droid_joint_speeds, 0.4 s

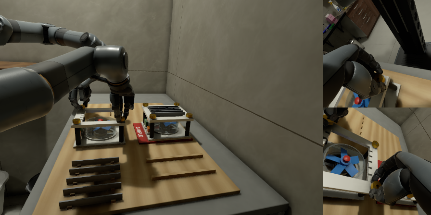R joints 57 42 -57 111 67 -62 6, 529 43 935, 0 -2 -100, 37 93 -1, 16, tips 17 33 123, 25 65 124, 6 66 125, -13 40 60. L joints 53 82 -54 125 125 -78 -82, 389 186 936, 0 0 -100, 66 75 0, 16, tips 17 -30 124, 25 -64 125, 6 -63 124, -13 -41 60. Torso joints 637. Base. Camera 500 -567 1171, 26 92 -31, 97 -25 7

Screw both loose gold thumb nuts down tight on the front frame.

[-0.15, -0.32, -0.16, 0.17, -1.40, -0.86, 2.15, 0.84, -0.003, -0.044, 0.012, 0.002, 0.012, 0.003, 0.000, 0.021, 0.006, 0.000, 0.000, 0.000, 0.28, -0.59, -0.20, -0.19, -0.25, -1.01, -1.11, 0.83, -0.003, 0.030, 0.008, 0.001, -0.018, 0.004, 0.000, -0.013, 0.004, 0.000, 0.000, 0.000, 0.003, 0.000, 0.000, 0.000]
